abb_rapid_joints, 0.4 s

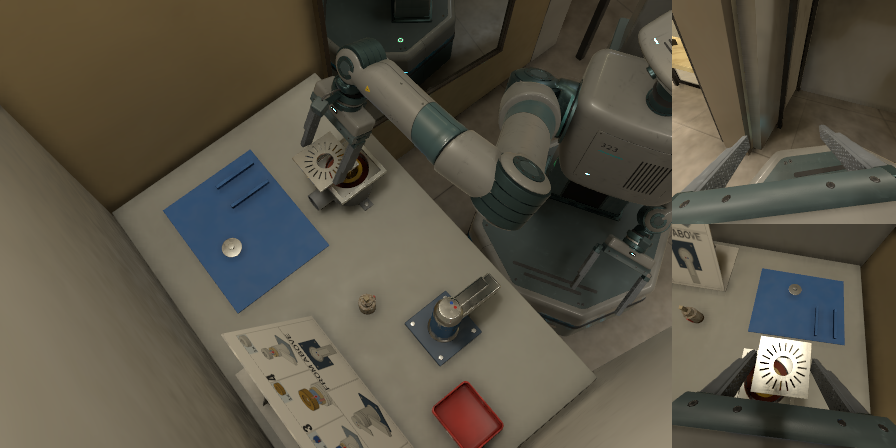R joints 125 -7 73 119 74 88 -88, 377 -582 954, 36 -21 -91, -49 -87 1, 99. L joints -45 24 -38 120 -74 -32 -89, 233 110 350, 84 -21 -50, -11 -97 23, 128. Torso joints 400. Base. Camera 900 -233 2150, -31 -21 -93, -39 92 -7
T_ROB_R: MoveAbsJ [125.1,-7.2,72.6,119.2,74.2,88.4,-88.3], vmax, fine, tool0;
T_ROB_R: g_MoveTo 98.8;
T_ROB_L: MoveAbsJ [-44.7,24.0,-37.9,120.0,-74.5,-31.5,-89.3], vmax, fine, tool0;
T_ROB_L: g_MoveTo 128.0;
Set_torso [400.5];
Set_base [0.0,0.0,0.0];

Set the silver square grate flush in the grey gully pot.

T_ROB_R: MoveAbsJ [124.4,-11.5,71.6,126.7,72.7,88.1,-91.5], vmax, fine, tool0;
T_ROB_R: g_MoveTo 89.7;
T_ROB_L: MoveAbsJ [-44.7,24.0,-37.9,119.9,-74.5,-31.5,-89.2], vmax, fine, tool0;
Set_base [0.2,-0.2,0.0];
